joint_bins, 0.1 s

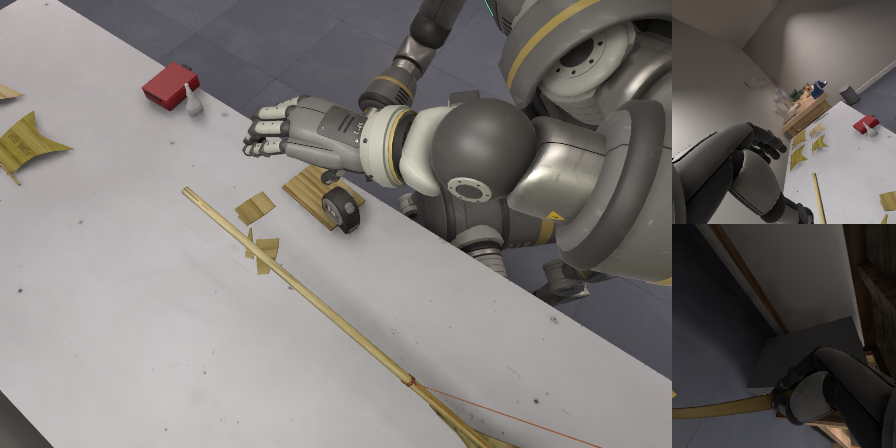R joints 33 22 -52 92 -29 -53 34, 529 -88 499, 20 -37 -91, 88 47 0, 0, tips 13 35 103, 18 44 106, 3 42 106, -10 38 102, -23 40 92. L joints 71 113 -24 132 122 -25 -9, 572 273 1092, 38 -26 -89, -74 50 -45, 66, tips 12 0 104, 18 -79 105, 4 -78 106, -11 -79 102, -23 -80 90. Torso joints 121. Camera 578 566 1466, -8 -48 -87, -99 14 1

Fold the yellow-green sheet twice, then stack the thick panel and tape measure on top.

129 128 129 130 128 127 127 0 128 128 128 128 128 128 128 128 128 128 128 128 128 128 128 135 130 128 128 132 125 127 209 128 128 128 128 128 128 128 128 128 128 128 128 128 128 128 125
